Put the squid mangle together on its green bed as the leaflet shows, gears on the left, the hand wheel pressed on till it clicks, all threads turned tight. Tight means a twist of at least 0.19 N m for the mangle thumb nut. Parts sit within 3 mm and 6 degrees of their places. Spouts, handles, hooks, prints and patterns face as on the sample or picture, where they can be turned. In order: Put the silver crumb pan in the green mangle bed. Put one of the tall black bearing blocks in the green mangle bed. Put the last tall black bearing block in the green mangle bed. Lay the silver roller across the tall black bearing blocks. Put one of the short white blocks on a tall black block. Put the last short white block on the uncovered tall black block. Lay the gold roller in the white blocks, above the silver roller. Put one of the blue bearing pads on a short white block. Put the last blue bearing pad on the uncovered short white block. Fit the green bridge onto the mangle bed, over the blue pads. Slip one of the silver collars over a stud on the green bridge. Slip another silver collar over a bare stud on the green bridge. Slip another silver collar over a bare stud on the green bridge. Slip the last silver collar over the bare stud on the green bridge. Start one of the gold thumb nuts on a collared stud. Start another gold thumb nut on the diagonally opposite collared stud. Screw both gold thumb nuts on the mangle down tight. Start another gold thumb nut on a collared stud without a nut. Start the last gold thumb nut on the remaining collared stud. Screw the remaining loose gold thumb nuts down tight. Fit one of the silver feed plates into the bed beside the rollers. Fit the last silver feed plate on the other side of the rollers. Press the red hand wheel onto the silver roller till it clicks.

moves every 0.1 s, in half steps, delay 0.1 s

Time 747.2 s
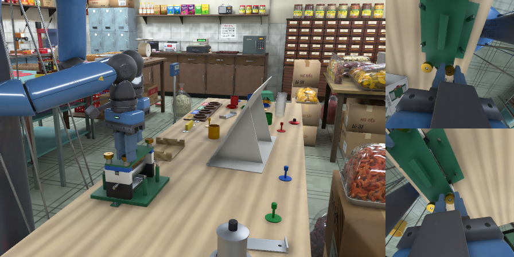C516 R458584459500600500577500436023e386535424 L456584498500600500408500538023e396536550

R498498500500604500500 L500498500500606500500
R498498500500604502500 L500498500500606500500
R498498500500604502500 L500498500500604500500
R498498500500604500500 L500498500500604500500
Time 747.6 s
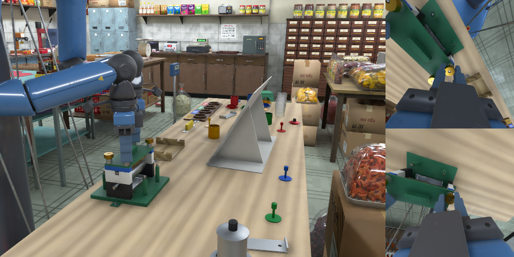C516 R458584459500600500509500400023e386535424 L456584498500600500463500593023e396536550

R498498500500604500500 L502498500500604500500
R498498500500598502500 L502498500500598500500
R500498500500562502500 L500498500498562500500
R500498500500524500500 L500498500498524500500
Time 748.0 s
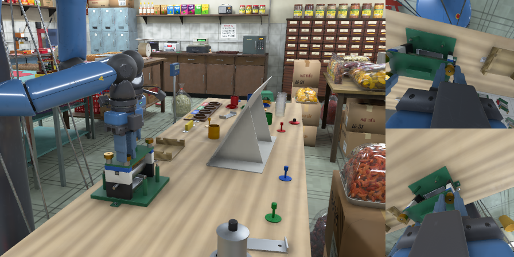C516 R458584459500600500447500415024e387536424 L456584498500600500527500596023e396536550

hold
hold
R500498500500502500510 L498498500500502500510
hold
hold
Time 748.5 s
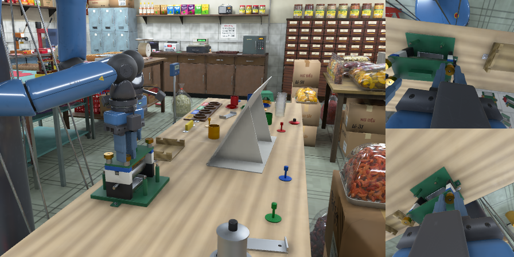C516 R458584459500600500439500421024e387536424 L456584498500600500536500593024e396536550

hold
hold
R500500500500502500500
hold
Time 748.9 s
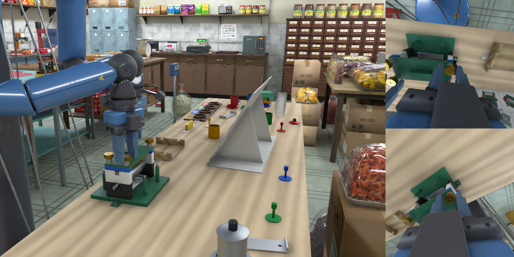C516 R458584459500600500438500421034e387536424 L456584498500600500537500593034e396536550

hold
R500480500 L500484500
R497462494500496500500 L500470504500498500500
R493464475500484500500 L506466519500490498500
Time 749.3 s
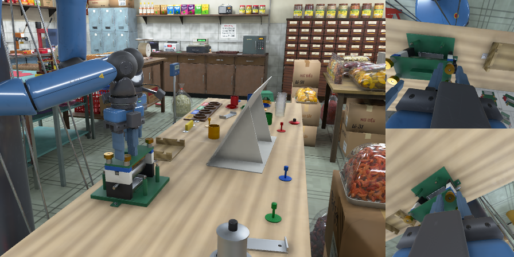C516 R458581458500600500438500421034e387536424 L456581498499600500537501593034e396536550

R492476453500478500500 L510472535500480500500
R517492441500492500500 L511482539500476500500
R547506442500512500500 L508492533502480500500
R566514447498528500500 L506498519502490500500
